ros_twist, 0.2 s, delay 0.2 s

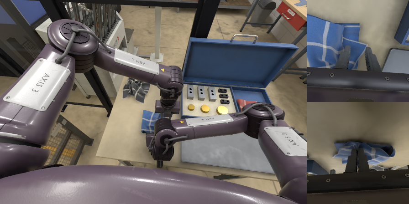R 364 19 28, 60 13 -79, -21 98 0, 2. L 443 -18 52, -2 -1 -100, 5 -100 0, 31. Base. Head 7 56. Camera 127 9 649, 56 7 -83, 12 -99 0

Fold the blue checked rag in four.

right_twist: {linear: {x: 0.001, y: -0.002, z: 0.000}, angular: {x: 0.00, y: 0.00, z: 0.00}}
right_gripper: {position: 0.004}
left_twist: {linear: {x: -0.002, y: -0.003, z: 0.000}, angular: {x: 0.01, y: -0.04, z: -0.01}}
left_gripper: {position: 0.028}
cmd_vel: {linear: {x: 0.000, y: 0.000}, angular: {z: 0.00}}
head: {pan: 0.00, tilt: 0.00}
